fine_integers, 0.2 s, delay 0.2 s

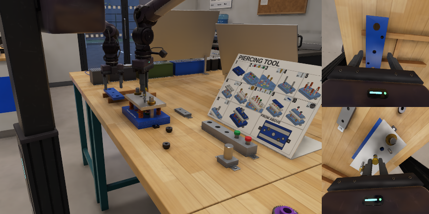R 318 -21 139, 0 2 -100, -82 -58 -1, 19. L 333 315 69, 0 0 -100, 99 -17 0, 72. Base. Camera -219 -888 403, 55 77 -33, 81 -58 -1
31756,-2055,13928,-27746,14319,80,1856,33297,31454,6922,24006,20243,-35,7200,0,0,0

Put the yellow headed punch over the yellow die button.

31785,-2007,12852,-27743,14319,80,667,33289,31486,6915,24003,20241,-35,7200,-10,1,1
